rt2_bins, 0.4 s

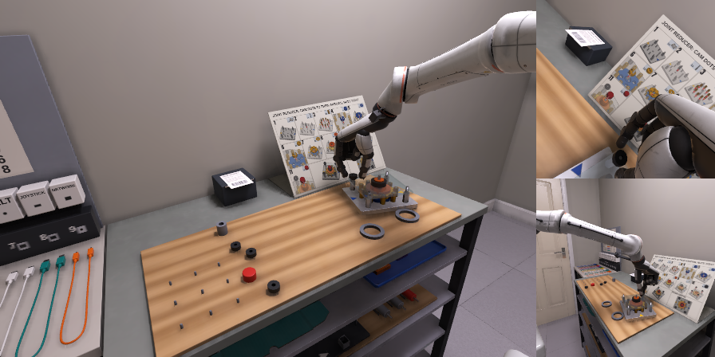R 645 -289 888, -4 -1 -100, 100 1 -4, 13, tips 12 42 177, 32 90 178, 9 63 98, -14 59 88, -31 58 79. Base. Camera 187 414 1257, 71 -56 -42, -65 -76 -8

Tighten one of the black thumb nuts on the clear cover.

0 128 128 128 128 128 128 255 131 138 127 127 118 127 128 128 128 128 128 128 128 128 128 128 128 128
